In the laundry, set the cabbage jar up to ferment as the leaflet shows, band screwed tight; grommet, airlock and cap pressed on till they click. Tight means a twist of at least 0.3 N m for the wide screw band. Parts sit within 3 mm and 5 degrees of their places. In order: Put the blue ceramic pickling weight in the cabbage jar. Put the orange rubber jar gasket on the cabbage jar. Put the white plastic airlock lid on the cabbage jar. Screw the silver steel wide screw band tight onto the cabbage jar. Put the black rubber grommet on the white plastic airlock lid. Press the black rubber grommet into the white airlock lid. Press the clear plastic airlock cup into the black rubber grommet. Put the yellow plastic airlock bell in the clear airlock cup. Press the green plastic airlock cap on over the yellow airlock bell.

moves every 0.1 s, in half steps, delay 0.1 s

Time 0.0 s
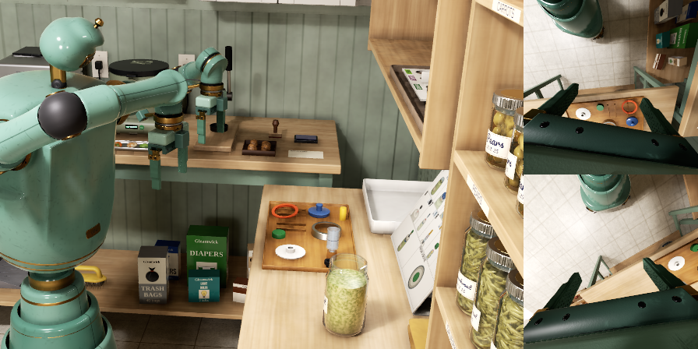C521 R451647625499600500538500592110e408591566 L468654727500600500539500592110e439626788

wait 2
B503499501
B506498502
R502500499 L502500499 B508497502
B510497502
B513496504
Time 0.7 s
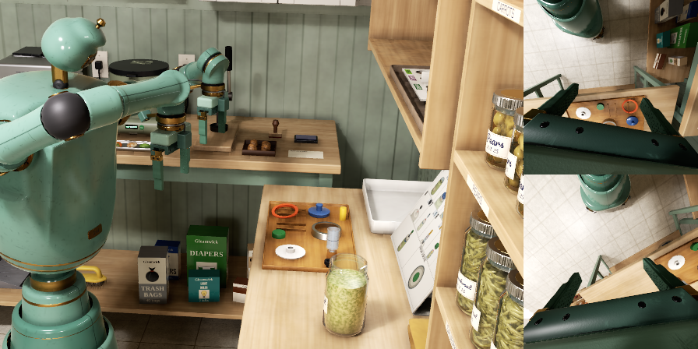C521 R453647624499600500538500593110e411591565 L470654726500600500538500592110e440626787

B515495505
B518494505
R499500498 B520493505
B522493506
B523493506
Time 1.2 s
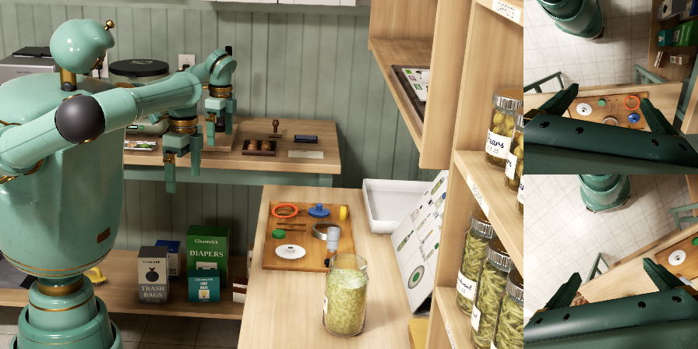C521 R461647619499600500536500593110e419591560 L476654722500600500537500593110e445626782

B525492507
B527491508
B528491508
B528491507
B529490508
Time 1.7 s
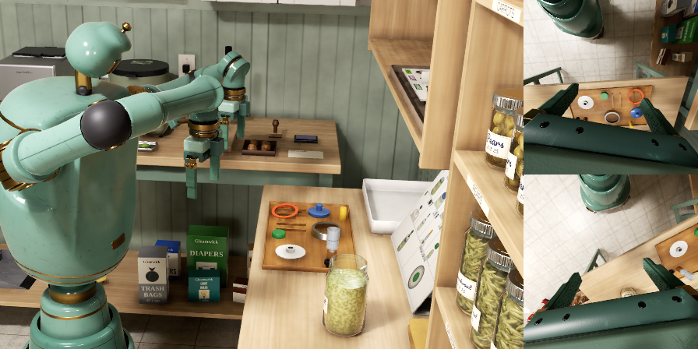C521 R473647612499600500534500594110e434591552 L486654716500600500534500594110e453626775

B529490508
B530490508
B530491508
B530491508
B529490508
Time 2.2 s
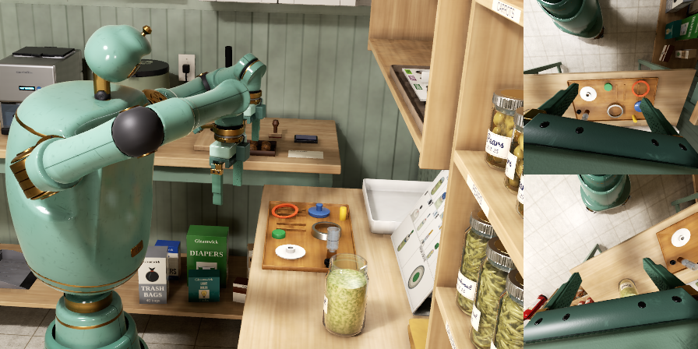C521 R488647605499600500531500595110e450591543 L497654709500600500531500595110e463626767

B528490508
B526491508
B525492507
B524493506
B523493506
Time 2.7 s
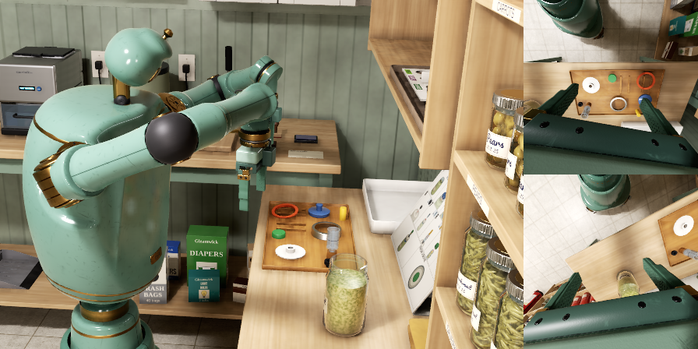C521 R502647598499600500528500596110e466591535 L508654702500600500528500596110e472626760

B522493506
B519494505
B516494505
B514495504
L497498499 B512496503
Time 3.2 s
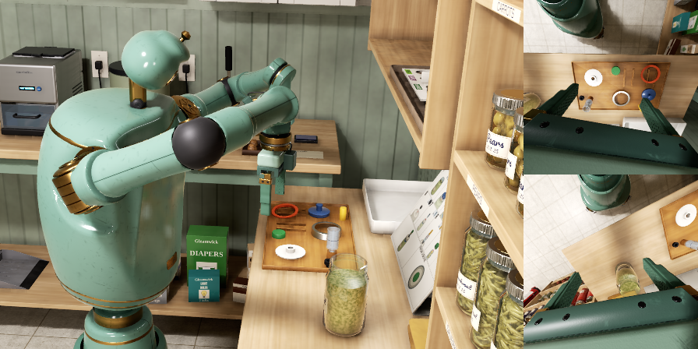C521 R512648594499600500526500597110e477591530 L516654698500600500526500596110e479626754

B510497503
B507498502
B504499501
hold
hold
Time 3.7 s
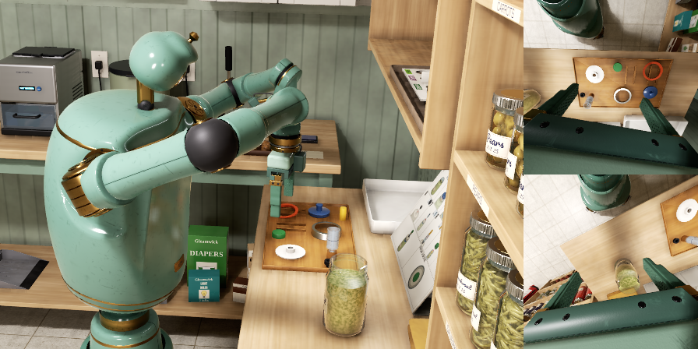C521 R517647592499600500525500597110e483591528 L520654696500600500526500597110e482626752

hold
R499500498 L500500500
R503508494504502500500 L504506507
R506520487510506501500 L511516515
R508530479517512506500 L521530527
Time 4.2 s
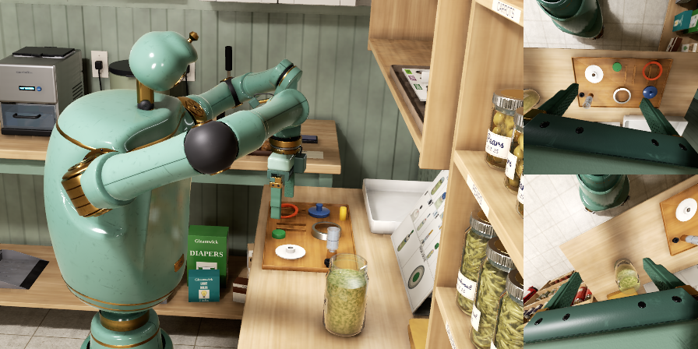C521 R517649591499600502526498596110e482592527 L521655697500600500525500597110e481625753

R513534474524518509500 L531544542500500500480
R516536472527522510500 L539554556499500498500
R515534475527522510500 L544558563499500498463
R514532476525522511500 L544560567501500497500
R515532478525524511500 L545560569501500497485
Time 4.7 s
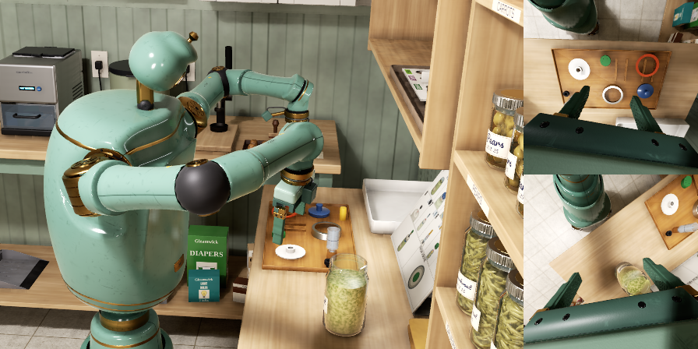C521 R521658585493597525544480588110e480606515 L530669711499600500526501597073e473618755

R516532479525524511500 L543560570
R517530481526524513500 L543558570501500497487
R516528484526524513500 L543560570
R516528484525524511500 L544560567
R517528485525522511500 L544562567
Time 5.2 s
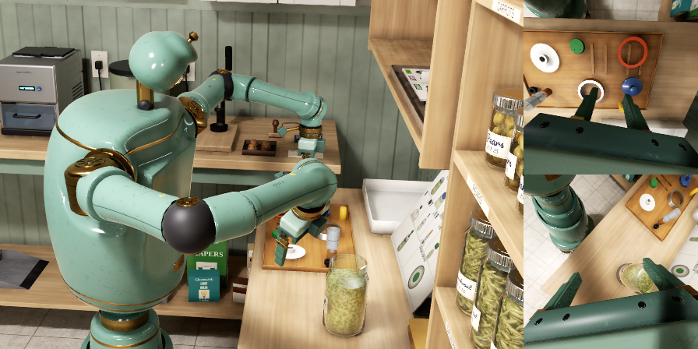C521 R525667580491587549565468569110e475620506 L542686729499600500526500597045e473620755

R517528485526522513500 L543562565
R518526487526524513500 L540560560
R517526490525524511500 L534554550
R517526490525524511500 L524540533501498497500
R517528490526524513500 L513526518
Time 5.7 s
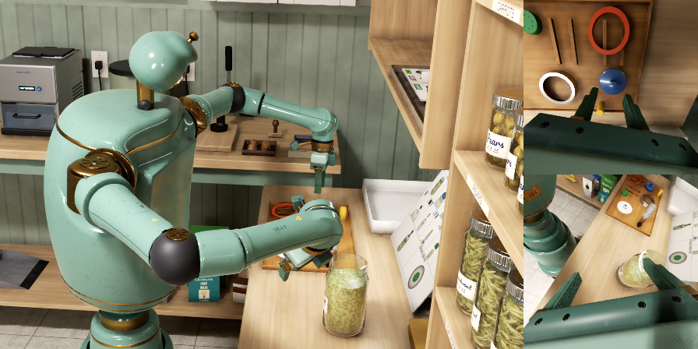C521 R530674576495571570582463544110e470632502 L552702745499600500526501597045e481629753

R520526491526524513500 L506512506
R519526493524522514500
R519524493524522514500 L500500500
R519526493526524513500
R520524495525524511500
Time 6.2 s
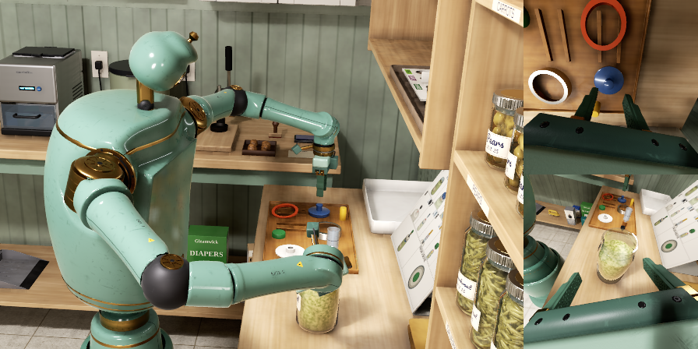C521 R536682574504553585593467516110e467643501 L553705746500600500525500597045e482632752

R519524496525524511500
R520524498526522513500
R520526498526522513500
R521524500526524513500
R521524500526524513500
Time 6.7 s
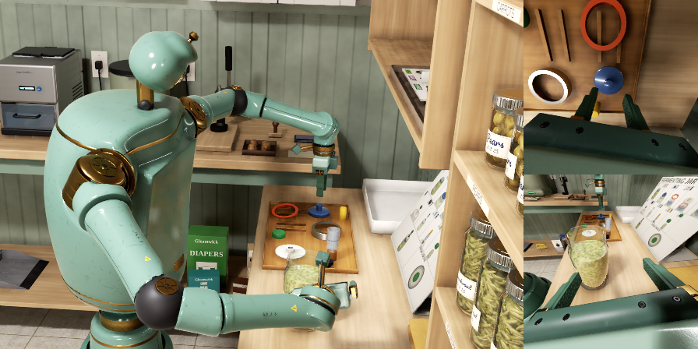C521 R542689573518533593597479489110e463655503 L553705746500600500525500597045e482631752

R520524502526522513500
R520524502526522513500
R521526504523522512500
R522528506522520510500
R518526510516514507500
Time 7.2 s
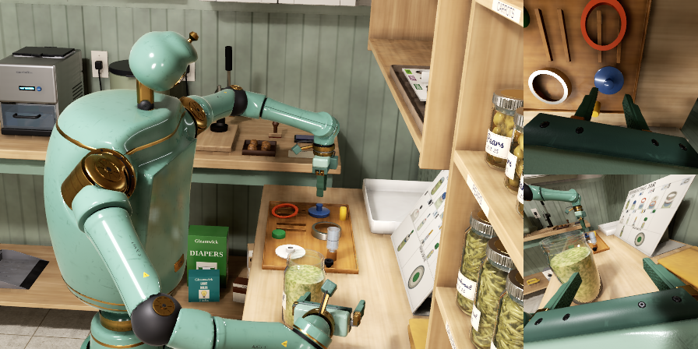C521 R547696574535514593594496466110e460666507 L553705746500600500525500597045e482631752

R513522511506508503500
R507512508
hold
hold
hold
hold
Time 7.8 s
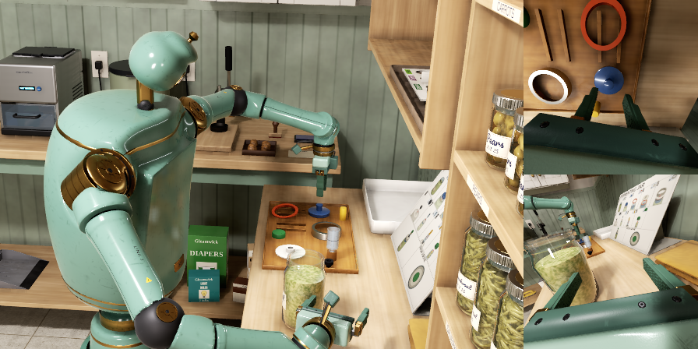C521 R550700576539510591592500461110e461671511 L553705746500600500525500597045e482631752

R489494493500502500500
R476490482500508500500
R452486470500518500500
R432484463500526500500
R417486465502532499500e381488447
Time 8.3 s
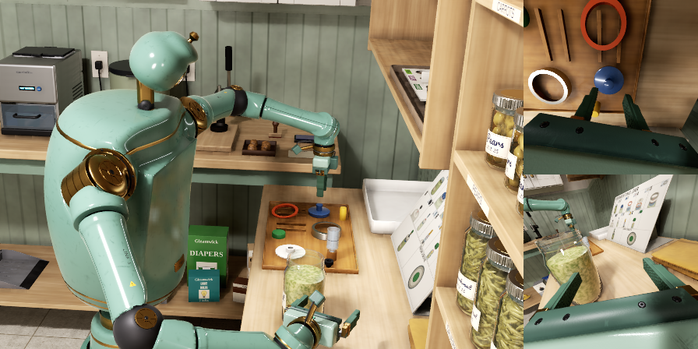C521 R541697570550511586586500449110e446670503 L553705746500600500525500597045e482632752

R409492475502536499500e375490460
R406500494500536500500
R411508517502536499500
R429514546502536499500
R453516567502536499500
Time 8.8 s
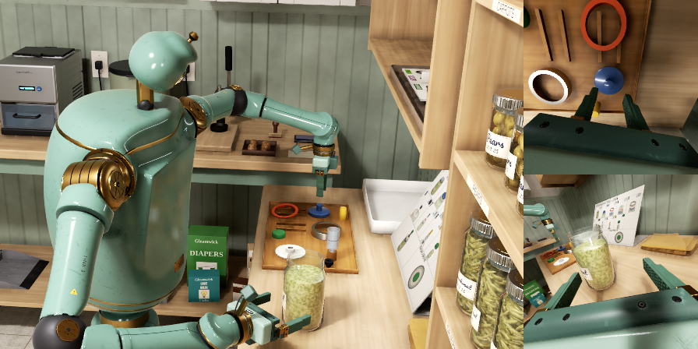C521 R518698571576511564564500423110e415674501 L553705746500600500525500597045e482631752

R480516577502536499500
R498514575500534500500
R507510559500520500500
R510506536500508500500
R506504518
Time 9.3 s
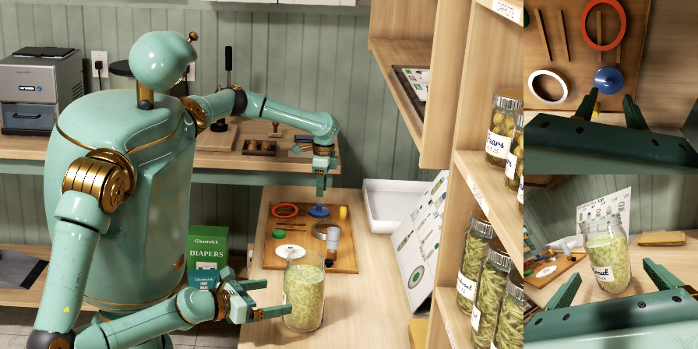C521 R516701587589510545545499411110e408690520 L553705746500600500525500597045e482631752

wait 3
R500500500
hold
hold
R507500505 L500506500
R518500508 L499514498
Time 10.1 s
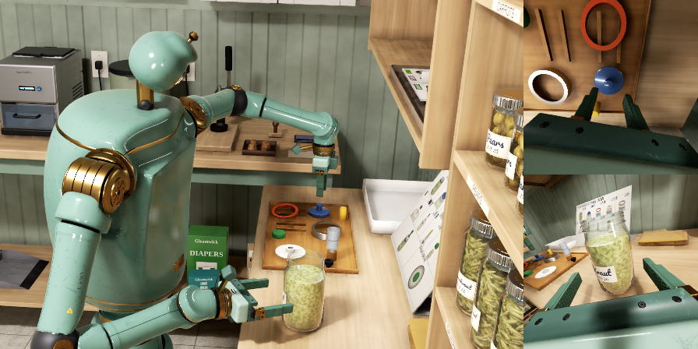C521 R517701588589511544544500410110e409692522 L553705746500600500525500597045e482631752

R534502515 L495530496
R544506520 L494542494
R552506525 L496542498
R553504527 L497536499
R545504522 L499526498
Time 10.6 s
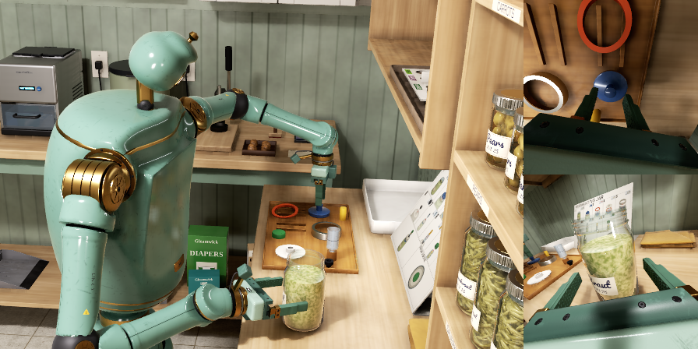C521 R527702593589510544544500410110e420695525 L552713745500600500525500597045e483634751

R535504517 L500516500
R525502511
R517500509
R507500505
hold
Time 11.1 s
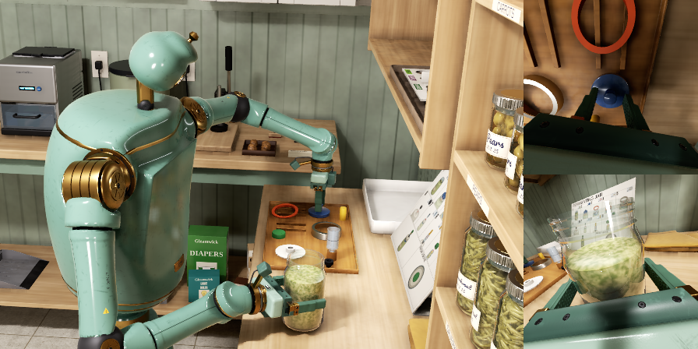C521 R536703597589510544545500410110e430697529 L552718745500600500525500597045e484636751

hold
R499500498500500500460 L499498498500500500460
R500500500500500500460 L499500498500500500460
R500500500500500500460 L500500500500500500473
R498500501500500500490
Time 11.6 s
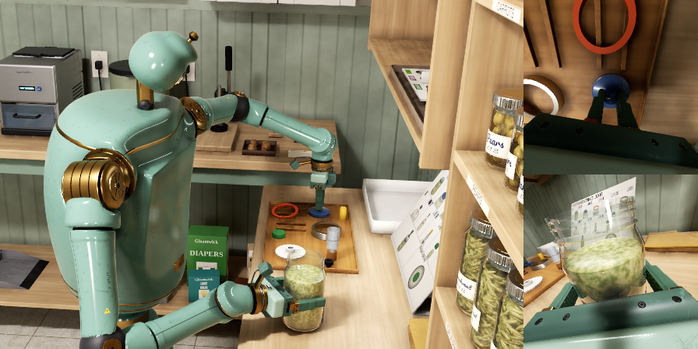C521 R536703598589511544545500410098e430697529 L552717745500600500525500597021e484636751

R498500501500500500490
R498500501500500500490
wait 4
R498488501 L498488501
R500476504 L498476497
R508464518 L499462475
R516460535 L498454453
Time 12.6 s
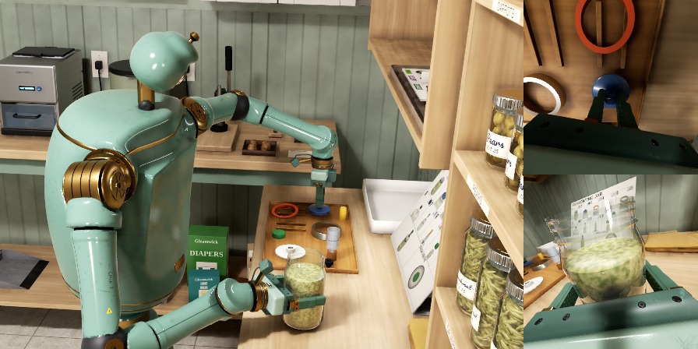C521 R537702598589512544544500410098e431696528 L552714744500600500525500597021e483635751

R522464557e539510542 L500450433
R526472573502500499500e541516562 L499448419
R526486580e539516570 L500446412
R523496579e532514571 L501446411
R522504573e527510570 L500450409
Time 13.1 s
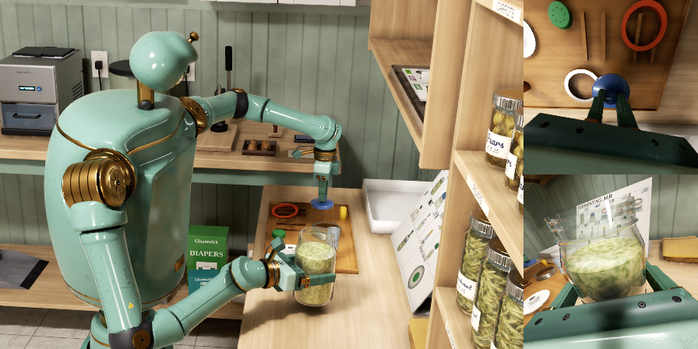C521 R544697616589511544544500410098e441699541 L553700724501600501525499597021e484633751

R519512565 L499452408
R513518541 L501452407
R506520518 L500452405499502503500
R499516503 L498456406
R497510499 L498458406498500501500
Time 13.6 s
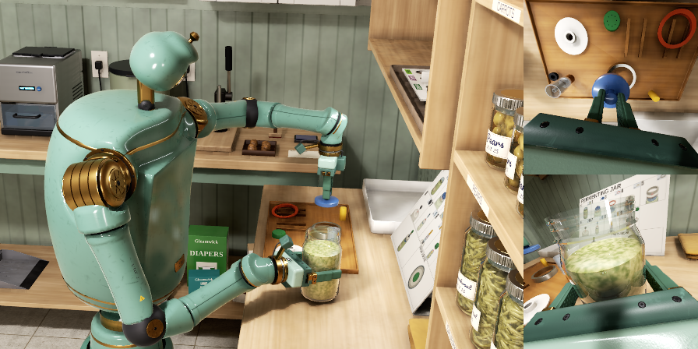C521 R548702628589511544544500410098e445701555 L553688699500600500526500597021e494638745

L497460404
L497462404
R497498499 L497464404
L495466404
L493468405
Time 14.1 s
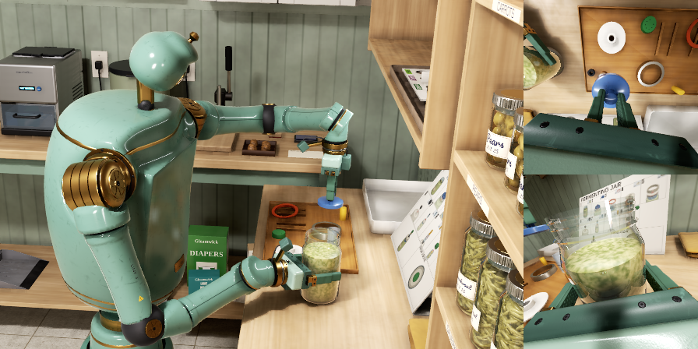C521 R548703628589511544544500410098e445701556 L553677673500600500526500597021e509639732

L492470403
L491474401
L488478400498500501500
L485482400
L482486402e532490421
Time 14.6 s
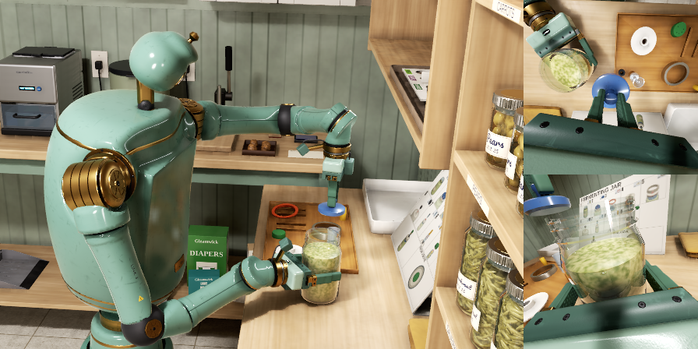C521 R548703628589511544544500410098e445701556 L551671646500600500525500597021e523634714

L479492408e527496424
L479500420500500500500e519500433
L483504443
L490504467
L495504487
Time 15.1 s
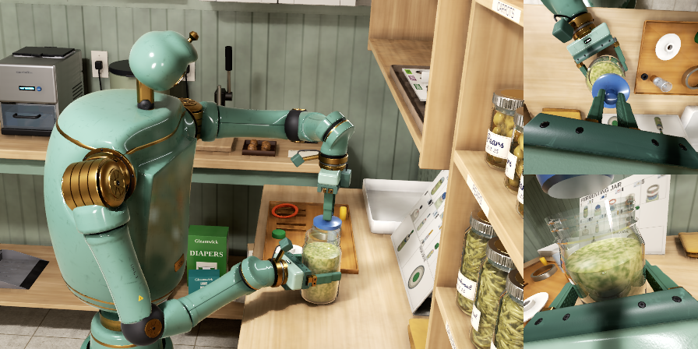C521 R548703628589511544545500411098e445701556 L546670626500600501525499597021e529632696

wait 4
L497498499
hold
L497496499
L497496499
hold
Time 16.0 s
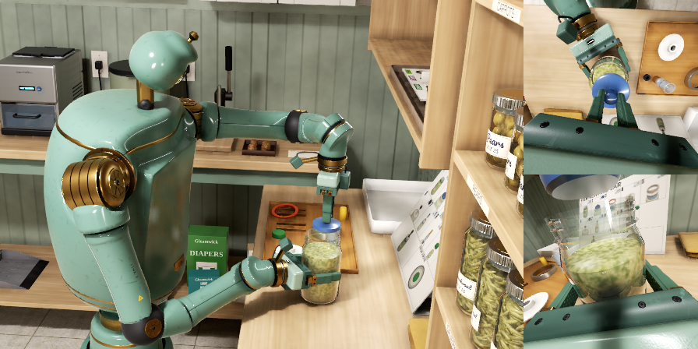C521 R548703628589511544544500410098e445701556 L546671625500600500525500597021e529633694

hold
L494504497
L490512494
L488522495
L492532498
L495540499
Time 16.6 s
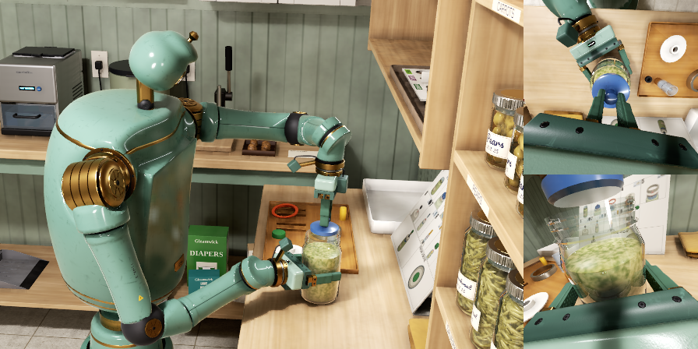C521 R548703628589511544544500410098e445701556 L544674624500600500525500597021e529634694

L497542499
L498540501e494538501
L498534501
L497524499
L499514498
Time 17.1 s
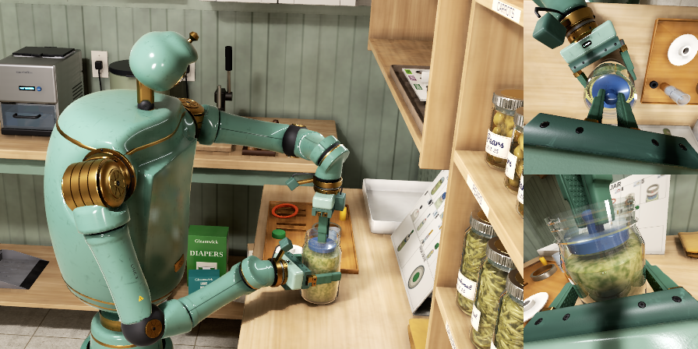C521 R548703628589511544544500410098e445701556 L543686623500600500525500597021e528644694

L500510500
hold
hold
L498502501
L498490501
L498476501
